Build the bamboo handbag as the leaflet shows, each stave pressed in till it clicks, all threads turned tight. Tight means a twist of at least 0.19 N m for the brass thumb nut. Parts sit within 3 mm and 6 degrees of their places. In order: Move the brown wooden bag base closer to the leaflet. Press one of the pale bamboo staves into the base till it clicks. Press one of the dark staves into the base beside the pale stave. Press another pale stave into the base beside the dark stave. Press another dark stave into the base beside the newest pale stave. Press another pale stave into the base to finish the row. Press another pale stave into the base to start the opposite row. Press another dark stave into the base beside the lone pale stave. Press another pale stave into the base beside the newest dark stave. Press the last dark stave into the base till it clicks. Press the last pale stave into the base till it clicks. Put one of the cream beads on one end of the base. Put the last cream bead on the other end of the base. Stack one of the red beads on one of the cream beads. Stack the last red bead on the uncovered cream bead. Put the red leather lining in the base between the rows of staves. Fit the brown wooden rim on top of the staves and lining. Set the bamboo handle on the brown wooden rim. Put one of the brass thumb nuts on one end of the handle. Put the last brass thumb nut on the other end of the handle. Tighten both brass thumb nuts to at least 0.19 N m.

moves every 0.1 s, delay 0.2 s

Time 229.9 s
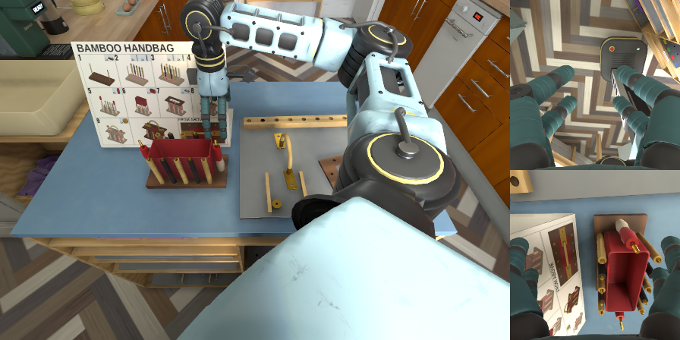C554 R480598366499600500502500400112t518428628i519572627m481572628r481428628e552553349 L403548224500600500562500579040t519528631i519472631m481472631r481528631e412522153 E449554

R554511558
R550510561
R545510561
R539509557
R529507545e489499506
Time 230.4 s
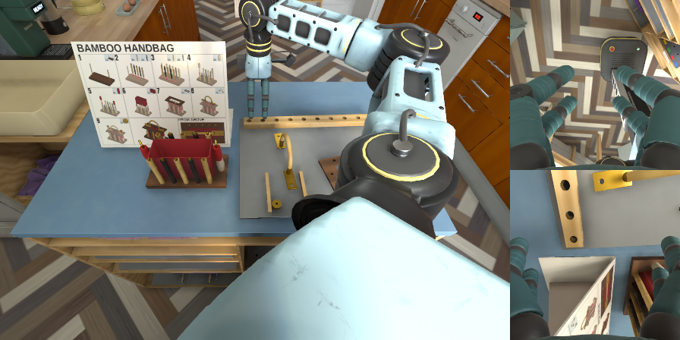C554 R504603391499600498502498400112t518428628i519572627m481572628r481428628e564553345 L403548224500600500562500579040t519528631i519472631m481472631r481528631e412522153 E449554

R520505530
R510502516
hold
R501499501
hold
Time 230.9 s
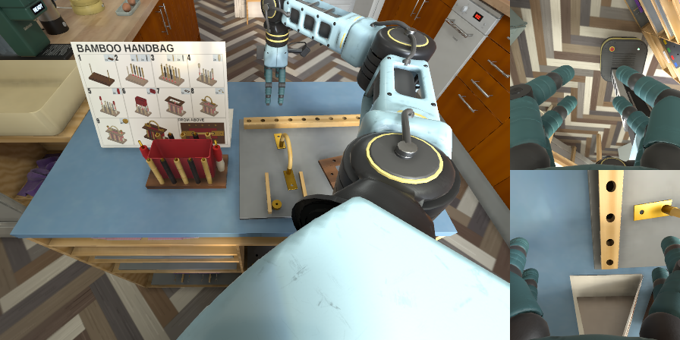C555 R514606407500600499502499400112t518428628i519572627m481572628r481428628e560553347 L403549224500600500562500579040t519528631i519472631m481472631r481528631e412522153 E449554

hold
hold
B502503494
B505508484
B508514471
B511519460
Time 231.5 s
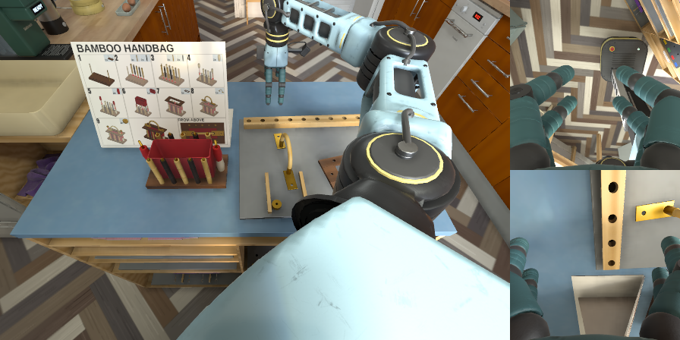C555 R514606408500600500502500400112t518428628i519572627m481572628r481428628e560553347 L403548224500600500562500579040t519528631i519472631m481472631r481528631e412522153 E449554

B515524450
B518528441
B521531433
B523534427
B524536422
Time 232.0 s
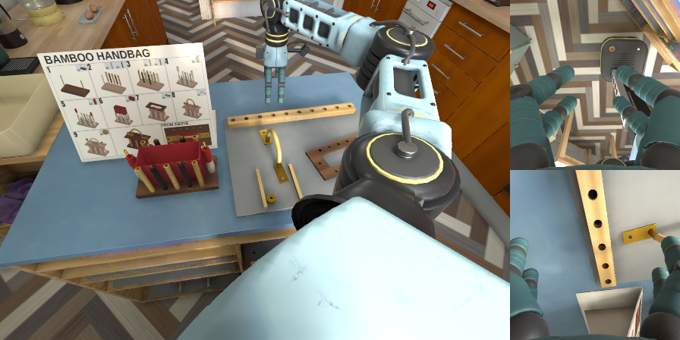C554 R514606408500600500502500400112t518428628i519572627m481572628r481428628e560553347 L402549224500600500562500579040t519528631i519472631m481472631r481528631e412522153 E449554

R500499498 B525537420
B526537419
B525537420
B524536423
B522533429
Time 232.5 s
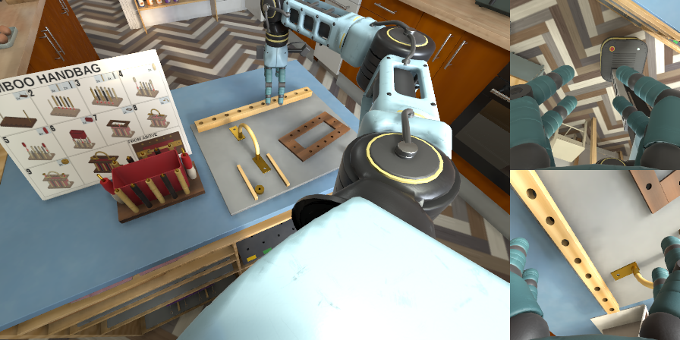C554 R514606408500600500502500400112t518428628i519572627m481572628r481428628e561553345 L403549224500600500562500579040t519528631i519472631m481472631r481528631e408522156 E449554

B520530435
B517526443
B514522453
B511517464
B507512475
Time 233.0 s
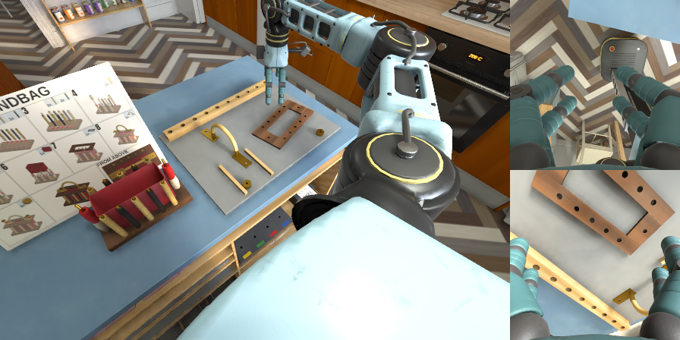C554 R514606408500600500502500400112t518428628i519572627m481572628r481428628e562553345 L403549224500600500562500579040t519528631i519472631m481472631r481528631e410522155 E449554

B504507487
hold
hold
hold
hold
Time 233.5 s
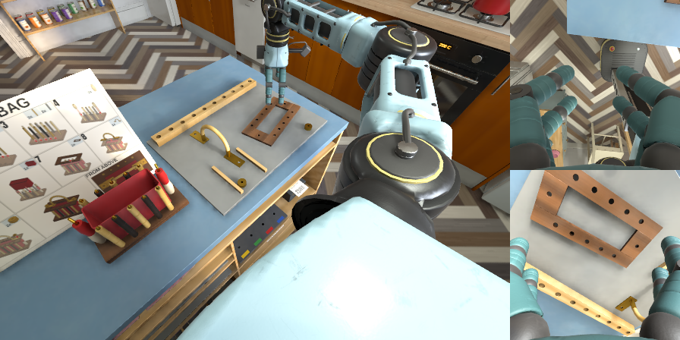C554 R514606408500600500502500400112t518428628i519572627m481572628r481428628e561553347 L403549224500600500562500579040t519528631i519472631m481472631r481528631e413522153 E449554

hold
hold
hold
hold
hold
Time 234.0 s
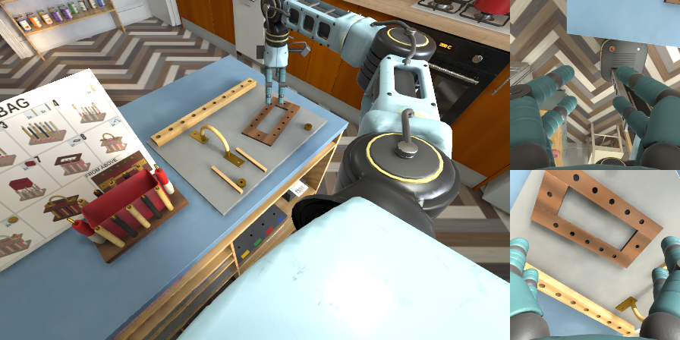C555 R514606408500600500502500400112t518428628i519572627m481572628r481428628e560553347 L403549224500600500562500579040t519528631i519472631m481472631r481528631e412522153 E449554

E510500
E534499
E561499
E576499
E569499
hold
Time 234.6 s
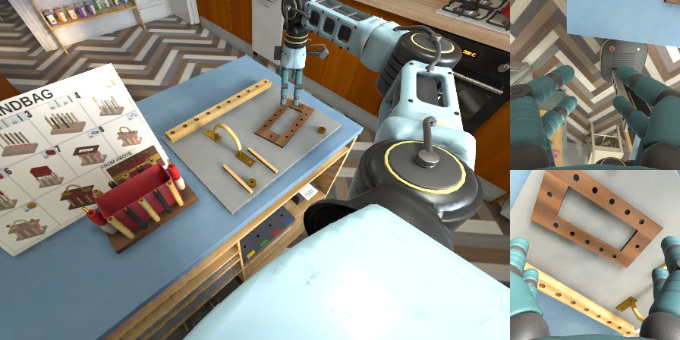C554 R526606407500600500495500400112t518428628i519572627m481572628r481428628e568553342 L402549231500600500567500574040t519528631i519472631m481472631r481528631e407522160 E453554

hold
hold
hold
hold
hold
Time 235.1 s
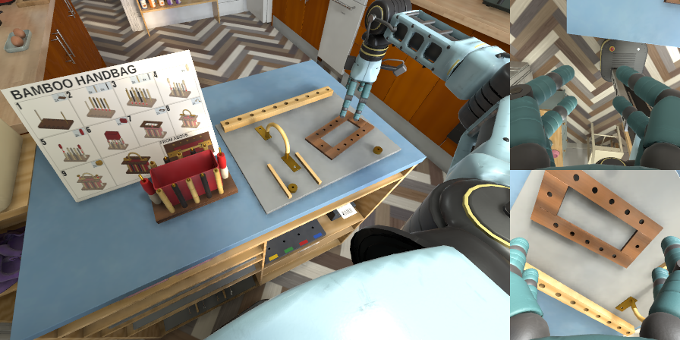C554 R572606394500600500468500405112t518428628i519572627m481572628r481428628e595553321 L405549258500600500585500553040t519528631i519472631m481472631r481528631e391522189 E469554

hold
R500495498500493500500
R500493497501483500500
R501498496501469500500
R501508495500457500500
R501521494500450500500
R501533494500448500500
